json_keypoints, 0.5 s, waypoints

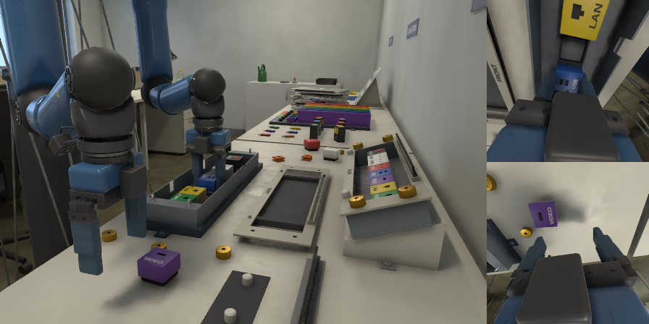R 369 -410 867, 0 0 -100, 0 -100 0, 94. L 355 -26 835, 0 0 -100, -100 0 0, 44. Base. Camera 665 -804 1118, -27 92 -27, 96 28 2
{"right": {"points": [369.2, -409.6, 986.9, 369.4, -352.7, 866.8, 369.4, -466.7, 866.9]}, "left": {"points": [354.6, -26.0, 954.6, 323.0, -25.5, 834.5, 386.6, -25.8, 834.6]}, "base": [0.0, 0.0, 0.000]}

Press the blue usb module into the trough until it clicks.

{"right": {"points": [369.7, -410.0, 988.0, 369.8, -353.1, 868.0, 369.8, -467.1, 868.1]}, "left": {"points": [354.7, -25.6, 954.6, 316.5, -25.4, 834.5, 393.1, -25.8, 834.6]}, "base": [0.2, -0.2, 0.000]}
